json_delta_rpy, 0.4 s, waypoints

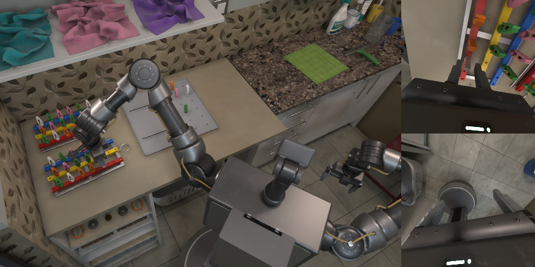R 387 -243 882, 0 0 -100, 0 -100 0, 110. L -28 656 933, 0 0 -100, 50 86 0, 30. Base. Camera -390 67 1977, 53 23 -81, 47 -88 6

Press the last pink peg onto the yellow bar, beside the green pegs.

{"right": {"position": {"x": 0.1, "y": -0.8, "z": -0.4}, "rotation": {"roll": 0.1, "pitch": 0.0, "yaw": 0.0}}, "left": {"position": {"x": 40.7, "y": -6.2, "z": 35.2}, "rotation": {"roll": 0.1, "pitch": 0.0, "yaw": -4.2}}}
